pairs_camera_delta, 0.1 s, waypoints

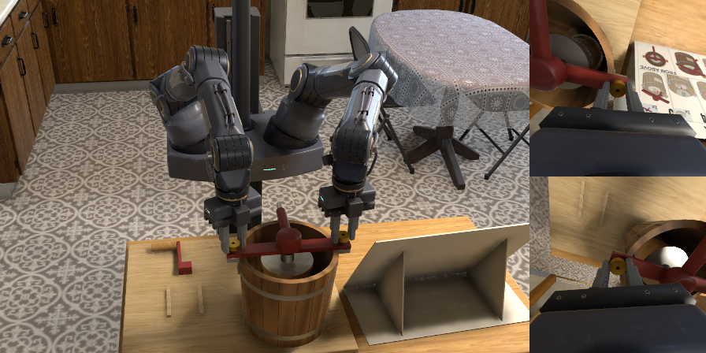R -67 144 1297, -2 85 53, 85 -26 45, 28. L 171 128 1327, -1 85 53, 95 -15 26, 28. Base. Camera 1045, 2 -85 -53

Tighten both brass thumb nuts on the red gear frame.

R: position x=+0 y=-1 z=+0 rotation rx=+0.3 ry=+0.7 rz=+0.3 grip=+10 | L: position x=-1 y=+0 z=+0 rotation rx=+0.0 ry=+1.0 rz=+0.6 grip=+10 | base forward=+0 left=+1 turn_left=+0.0
